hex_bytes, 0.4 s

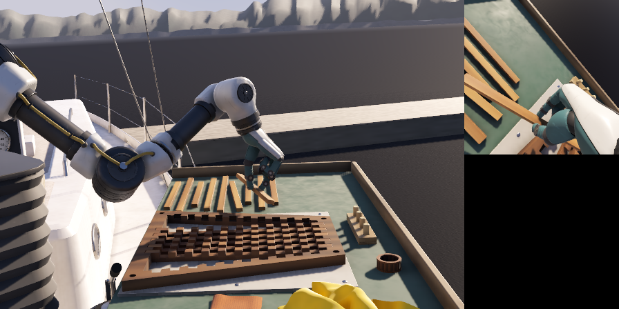R 41 368 1334, -28 96 -5, 94 28 20, 4, tips 15 32 125, 16 58 126, 6 45 63, -10 42 57, -22 41 51. Base. Camera 448, -1 21 98, 100 5 0

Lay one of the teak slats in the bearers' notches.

7EE7E17FC7FA8057FEFFF80080080080080080080080080080080080080080080064D840584
